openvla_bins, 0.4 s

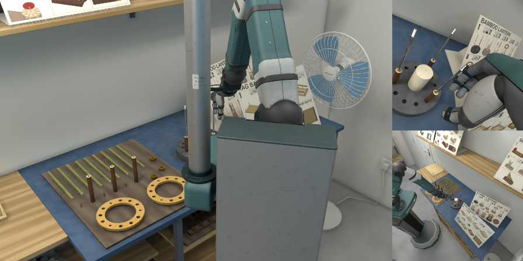R 85 -65 1531, -6 87 49, -10 -49 86, 26, tips 15 26 124, 24 67 126, 6 68 125. Base. Camera 1764, -2 -88 -48

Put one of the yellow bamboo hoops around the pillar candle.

132 185 144 128 118 107 70 128 128 128 128 128 128 128 128 128 128 128 128
